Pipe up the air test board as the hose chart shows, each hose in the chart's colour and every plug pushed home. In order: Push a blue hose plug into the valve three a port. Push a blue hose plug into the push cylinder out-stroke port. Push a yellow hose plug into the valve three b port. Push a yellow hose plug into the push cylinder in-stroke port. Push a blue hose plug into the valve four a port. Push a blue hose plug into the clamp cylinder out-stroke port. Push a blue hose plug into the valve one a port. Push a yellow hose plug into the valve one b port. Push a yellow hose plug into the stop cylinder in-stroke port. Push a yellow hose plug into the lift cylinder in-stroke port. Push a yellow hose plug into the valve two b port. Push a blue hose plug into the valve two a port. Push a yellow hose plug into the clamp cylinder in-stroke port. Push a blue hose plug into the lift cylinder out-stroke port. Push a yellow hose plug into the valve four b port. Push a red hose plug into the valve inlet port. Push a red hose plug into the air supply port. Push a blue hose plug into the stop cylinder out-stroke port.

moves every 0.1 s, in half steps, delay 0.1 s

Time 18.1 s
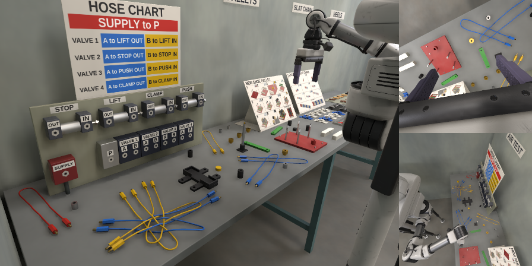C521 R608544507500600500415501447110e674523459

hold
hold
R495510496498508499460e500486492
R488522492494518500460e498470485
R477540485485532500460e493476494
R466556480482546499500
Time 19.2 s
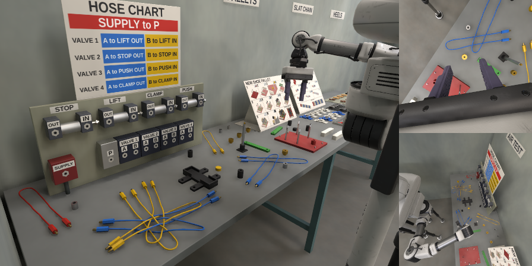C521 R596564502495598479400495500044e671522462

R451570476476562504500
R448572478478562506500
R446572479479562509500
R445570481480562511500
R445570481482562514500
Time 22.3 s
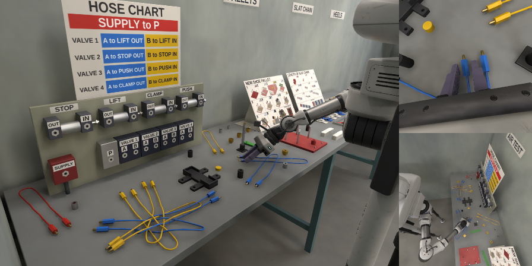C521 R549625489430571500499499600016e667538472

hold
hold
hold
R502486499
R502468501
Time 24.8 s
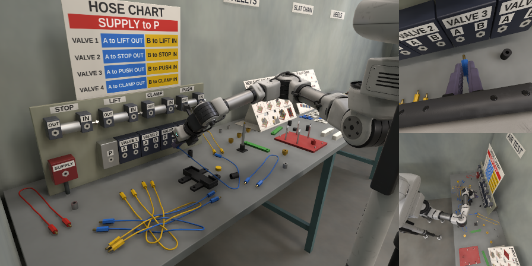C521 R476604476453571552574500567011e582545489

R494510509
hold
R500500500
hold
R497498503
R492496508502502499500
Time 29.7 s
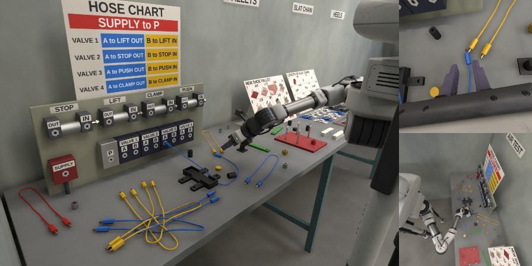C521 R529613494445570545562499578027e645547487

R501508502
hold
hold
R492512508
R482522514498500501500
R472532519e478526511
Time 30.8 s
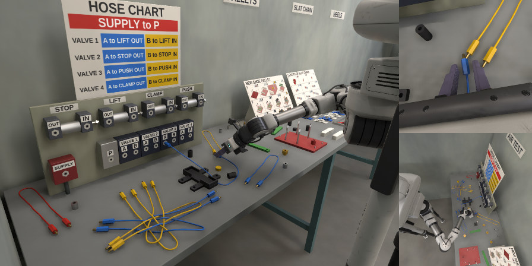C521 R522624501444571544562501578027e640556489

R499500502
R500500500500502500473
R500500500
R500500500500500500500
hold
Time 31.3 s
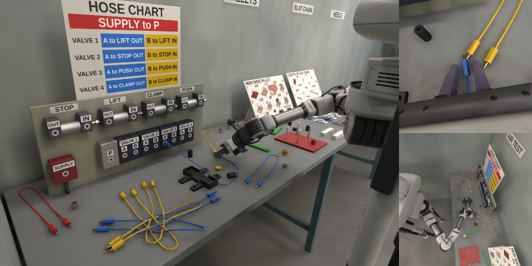C521 R521624501444570544562501578021e639556489

hold
hold
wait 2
R502484499
R503462497
R504434493500502500500e505448497
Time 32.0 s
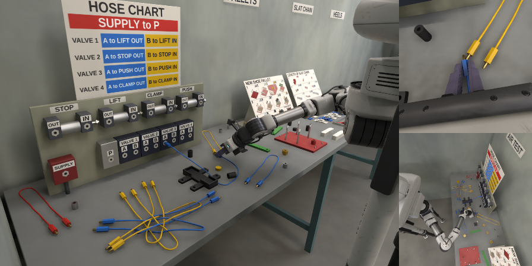C521 R522622501444570544562501578012e640554489

R505410489500504500500e502430494
R504388486500508500500e503416490
R498376485500510500500e495412488
R486372484501510498500e480414488
R471374484501510498500e465418491
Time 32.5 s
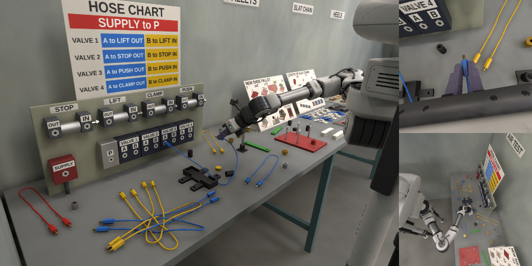C521 R522599498446570547566501575012e640538487

R448386484500510500500e440446500
R426400484500510500500e416476512
R407420485500508500500e395482513
R399438489502508501500e387496513
R412468505e403522513
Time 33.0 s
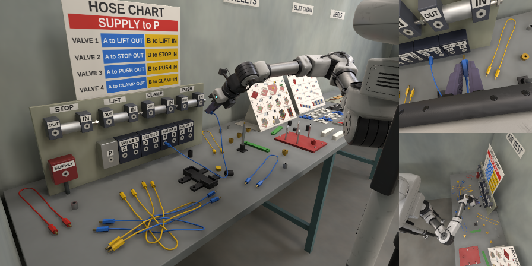C521 R507571494451571551572500569012e623525488

R433500519e431532510
R457518528
R473520522
R488514513
hold
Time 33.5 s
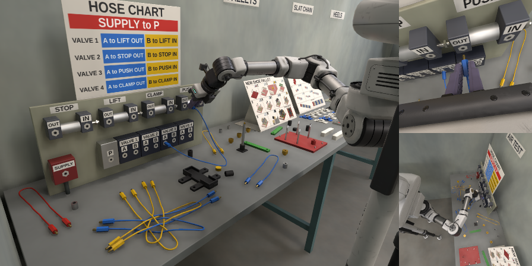C521 R491569498452571552574500567012e606530490

hold
hold
R501500498500502500500
hold
hold
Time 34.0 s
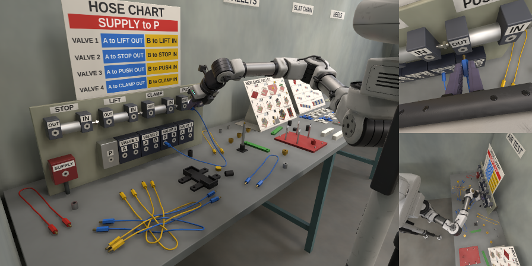C521 R491570498453570553574500567012e606530490

hold
R496500505
R491498510499500498500
R491498510
R494498509500500500500
R494500509
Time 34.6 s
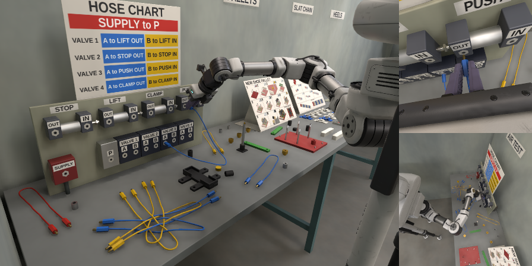C521 R490570500453571552575500567012e604530490

R491500510
R489502511502500501500
R486502515503500503500
R483504518505500505500
R482504520
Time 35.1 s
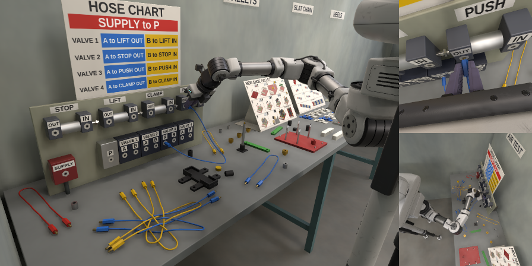C521 R488570502453571553575499566012e603531490

R482504520
R488502513
R495500505500500500500
R502498499498500499500
R503498497
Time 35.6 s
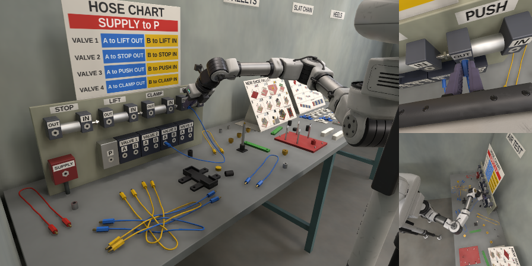C521 R487570503453571553575499566012e602531490

R503498497
hold
hold
R503498497499500498515
hold
R503498497500500500500
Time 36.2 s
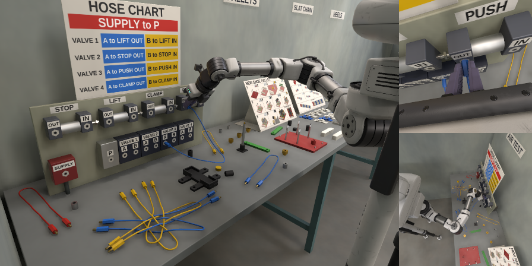C521 R487570503453571553575500567012e603531490

hold
hold
hold
hold
hold
R506490491
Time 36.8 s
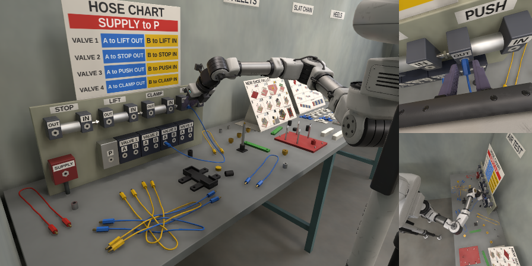C521 R487570502453571553575500567027e603531490

R515476481
R531456469500496500500
R542446460500488500500
R544462468499470498500
R538488481499452498513
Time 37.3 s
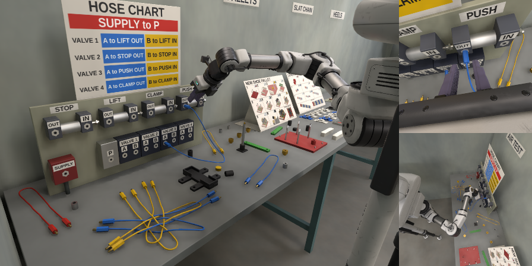C521 R494560495450571550570500571027e609527489

R532508496497442497500
R528518503497438497500
R525522507499438498500
R525524507499438498500
R528524505499438498500
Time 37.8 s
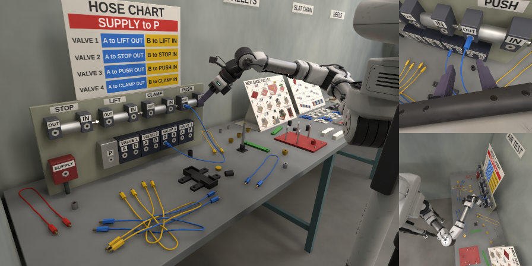C521 R502563495435574517525499597040e627538491

R529524506499436498500
R531522506501436498500
R529524506501438498500
R531524506502438499500
R533526507503438497500
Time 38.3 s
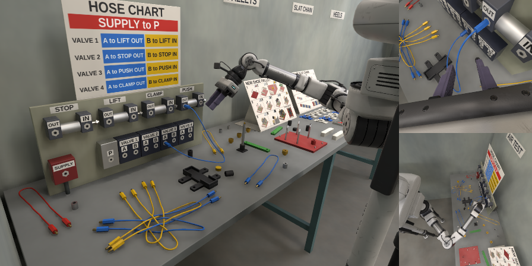C521 R510570496437575479469500595040e631555492

R534536513503438497500
R532550521503438497500
R528574535503442497500
R523594544503448497500
R516608550502458499500
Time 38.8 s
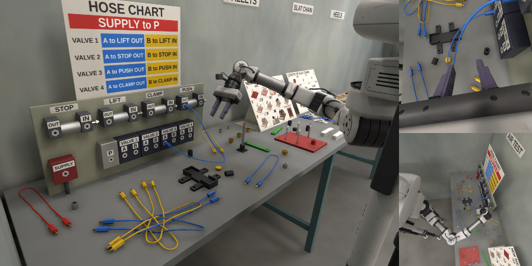C521 R519584502459577452424500565040e622563493

R508610554502468499500
R502606552502476499500
R501594548502482499500
R501570535502488499500
R500544523502492499500
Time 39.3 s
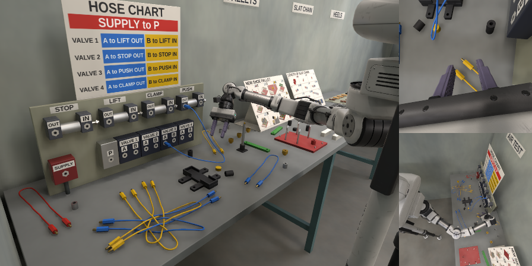C521 R521610515473578443410501544040e608571492

R501520511
hold
hold
hold
R497508495502498501500
R495516488
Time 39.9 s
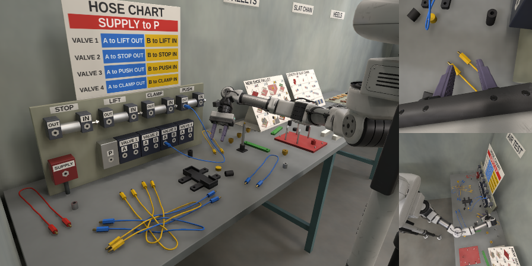C521 R521614516475578443409501541040e605572492

R492524483499498502500
R492528483499498502500
R493530481500496500500
R492530477
R492528477
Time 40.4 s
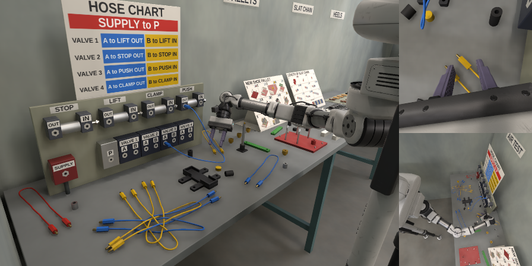C521 R519620513475578443408500539040e605576491

R492524483
R494514490
hold
hold
R502500501500500500460
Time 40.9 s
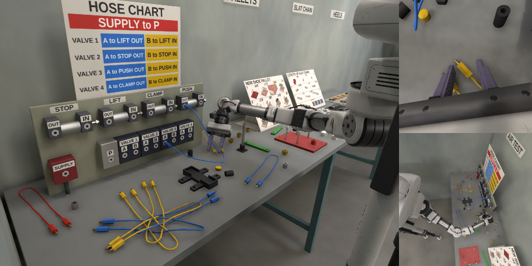C521 R518625509476578443408500539040e605579490

hold
hold
hold
hold
hold
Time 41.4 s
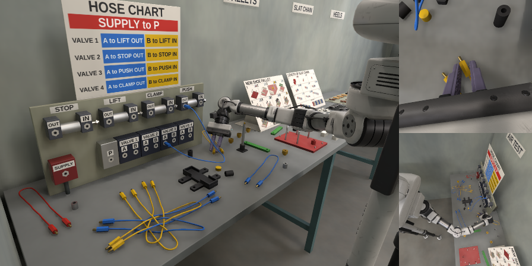C521 R518625509476578443408500539012e606579490

hold
hold
hold
hold
R502486501
R506466500
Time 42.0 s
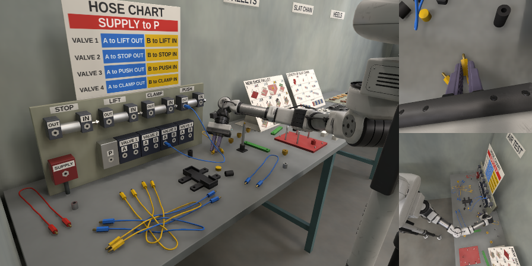C521 R518625509476578443408500539011e606579490

R507438496500502500500
R507414489500504500500
R505392481500506500500
R502382471500508500500
R495380464498518499500
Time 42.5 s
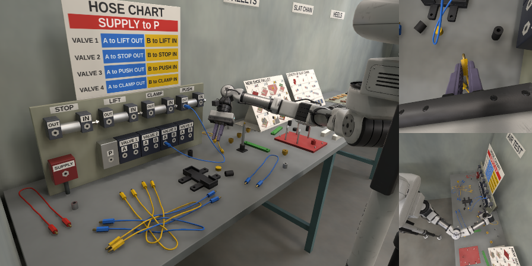C521 R519607507474579444409499541011e610572492

R491386458498528499500
R488408451498544499500
R483432448498556501500
R481456447498560501500
R480472451498562499500
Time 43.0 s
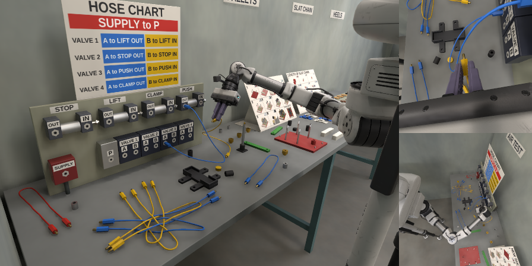C521 R517581495458579455426500568011e622563493

R481486455500562500500
R482494458500562500500
R479502461498562499500
R476506465498562499500e509456498
R473514470500562500500e489454501
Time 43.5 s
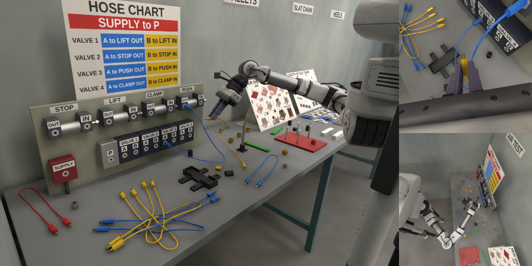C521 R511577484440579484474500597011e633555491

R470518473500564500500
R466528480498564499500
R460536487498562499500
R449548497501562498500
R443558505501564498500
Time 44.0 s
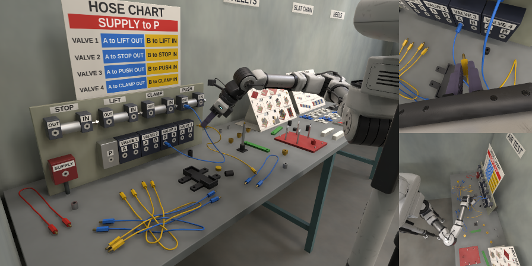C521 R502583478441579518530500595011e623544492

R439564512500562500500
R440566517500556500500
R446560523500538500500
R457552530500522500500
R469538531
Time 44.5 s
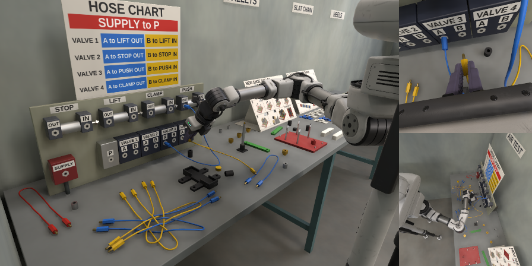C521 R487599481457579544571500570011e595547492

R479526525
R488514513
hold
hold
R502500501
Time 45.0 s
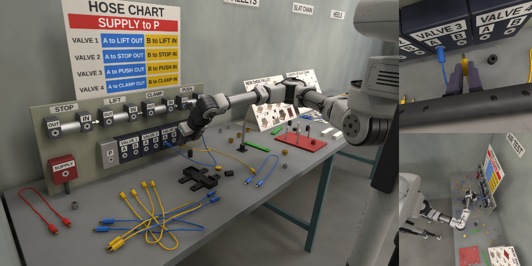C521 R482605486458579545574500567011e590550491

hold
R496498507
R491496512500502500500
R488496515
R488498513501502498500
R489498511
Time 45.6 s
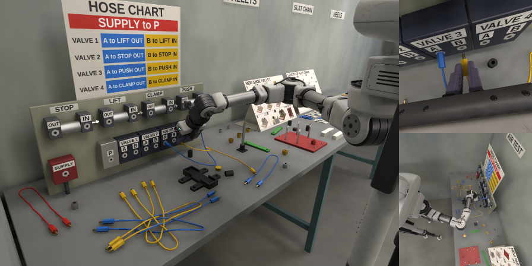C521 R480605489459579546575500567011e589550491

R489498509
R491498512
R491500512
R489502511501500502500
R487502517505500505500
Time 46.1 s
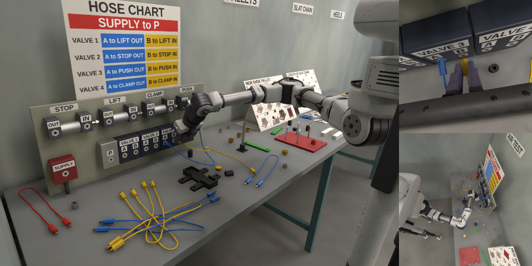C521 R478605491460580545575499566011e587550491

R485502519507500506500
R484502521
R484502521
R490502514
R496498505499500502500
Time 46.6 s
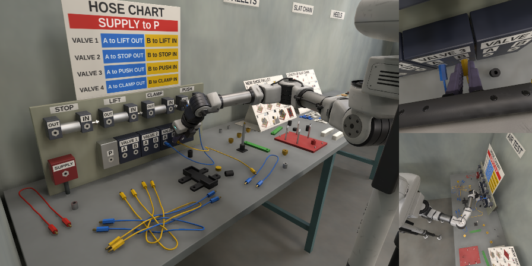C521 R476605493459578547575499567011e586551490

R502496499498500499500
R505496497499500498500
hold
R503496497
hold
R503496497500500500516
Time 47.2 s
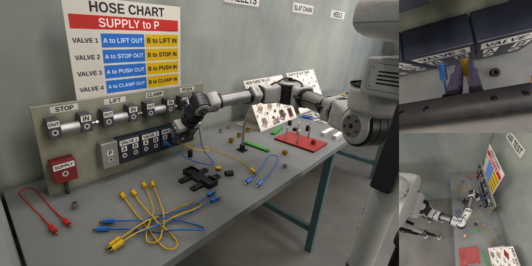C521 R476605493460579546574499567011e587551491

hold
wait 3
R502498499
hold
hold
hold
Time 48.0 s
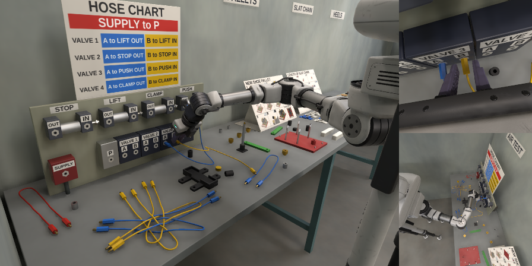C521 R477604492460579546574499567027e587551491

R506488493
R514472485
R526448472
R538432460
R546426452498492499500
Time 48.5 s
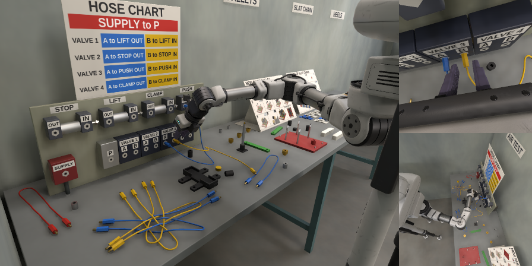C521 R481597488459579546574500567027e589547491

R551432450499480498504
R556450453499462498500
R559470458499446498500
R559488466499438498500
R554500469497436497500
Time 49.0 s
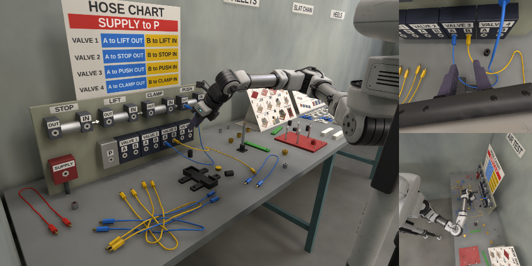C521 R495583476449580531551499586031e605541493

R552506469497436497500
R554504469499436498500
R555504472499436498500
R555504472499434498500
R556510478499434498500
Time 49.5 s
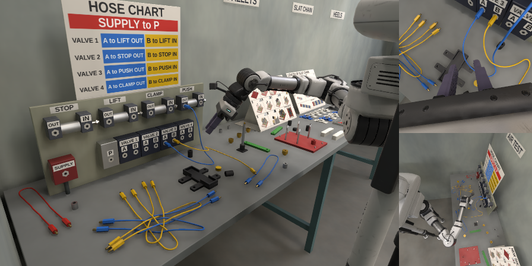C521 R509584468443582498495499600031e627548492

R558518485499436498500
R560526493501436498500
R563534498501436498500e528560489
R562540507501436498500
R563544513501436498500
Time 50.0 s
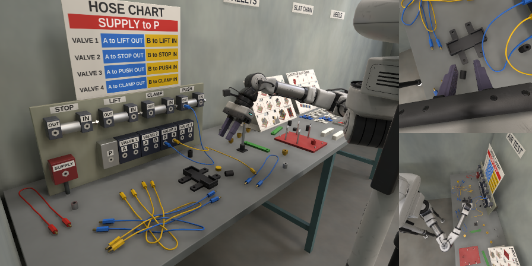C521 R525591465455583468441499581031e639561489

R564548517503436497500
R565554520503436497500
R566556524502436499500
R565556526502436499500
R564552526505440497500
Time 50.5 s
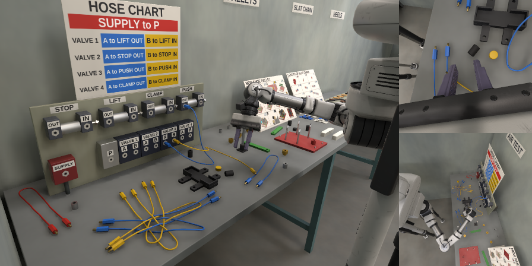C521 R542604470480584450406499535031e641571487

R558548524505446497500
R543536518502458499500e498496501
R528522512501472498500e499484504
R513510506
hold
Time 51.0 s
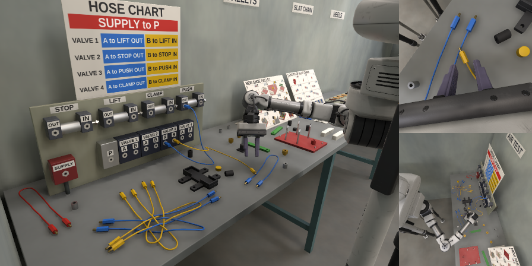C521 R554613474501585448400500498031e641572487

hold
hold
R499508496498498499492
R500518492496496501500
R501526488492494500500
R502530486492494500500
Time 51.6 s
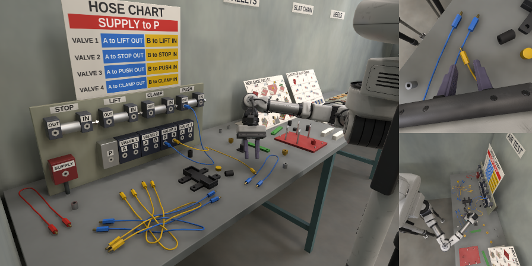C521 R554616473502584446400500496031e640573487

R501532482492494500500
R501532482
R501530482498498499500
R500524484
R501514490
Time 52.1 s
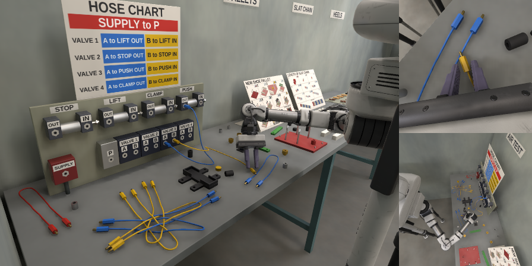C521 R554624469505581442400500492023e640578486

R501506496
hold
R500500500500500500477
hold
hold
hold
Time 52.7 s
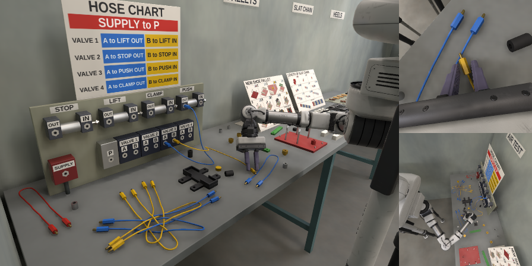C521 R554625468505582442400500492023e640580485

hold
hold
hold
hold
R499484502
R499466504500502500500
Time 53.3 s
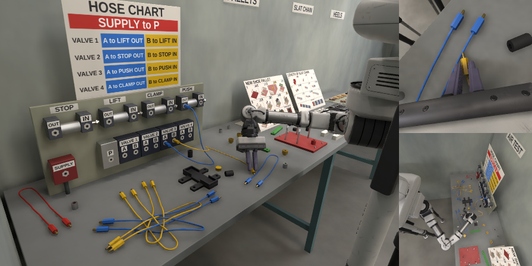C521 R554625468505581442400500492012e640579485

R495438505500506500500
R491416504498512499500
R484394498498520499500
R477382494500530500500
R471376492500538500500
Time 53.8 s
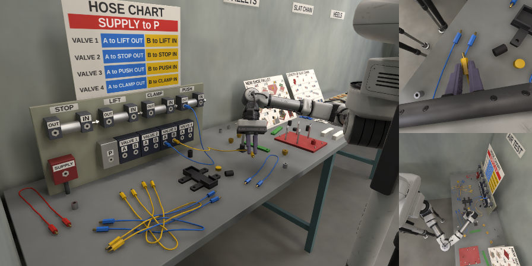C521 R551604468498581442400500503012e640571487

R471378494498544499500
R466388501498552499500
R464402509498560499500
R465426515500562500500e530444489
R465446522499564502500e531448486
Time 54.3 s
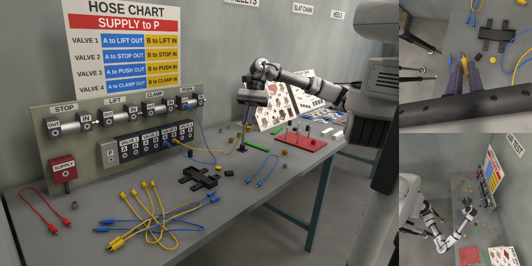C521 R543575469473582449412501547012e643556488

R466458526499564502500e529456485
R469462529500564500500e527456485
R471466530500562500500e521446483
R471466530500562500500
R471466530500564500500
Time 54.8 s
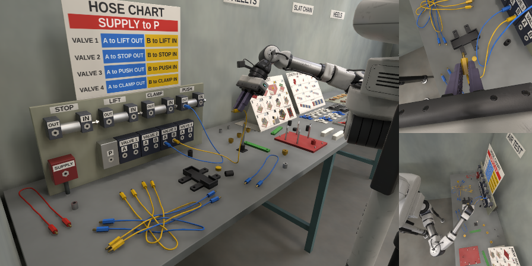C521 R535565476450582472452500588012e650542484

R473468532500564500500
R472474536500562500500
R471480540500562500500e488438484
R471492544500564500500e475470501
R470502548500564500500e464486511
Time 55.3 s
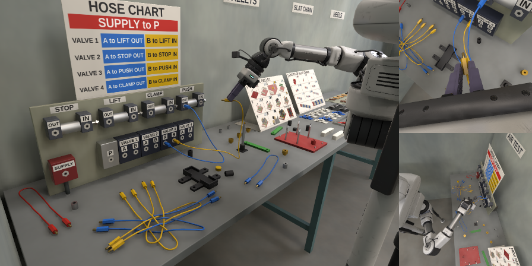C521 R526558486443582507513501599012e649523479

R469512554500562500500e453498520
R468518558502562499500e441510527
R467524560501564498500e433504527
R467528561500562500500e427508526
R466534557502546501500e432514523
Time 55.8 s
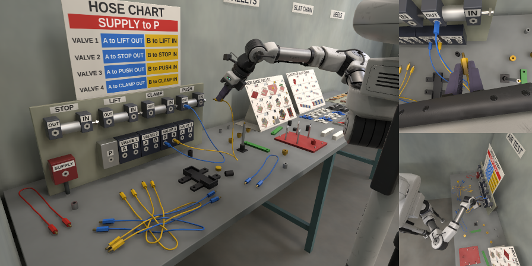C521 R518562502455582536564501577012e634524485

R466540551502530499500e443518520
R471534540e459516514
R479526525500504500500e475512508
R491514512
R497504503
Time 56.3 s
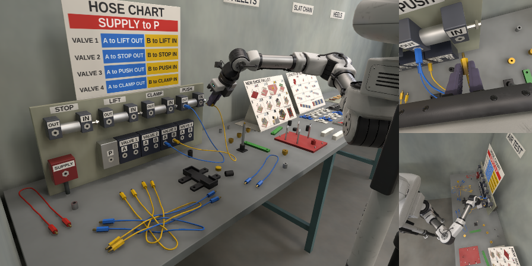C521 R512570510461582543574500567012e625527488

hold
hold
hold
hold
R499500502
R492500506
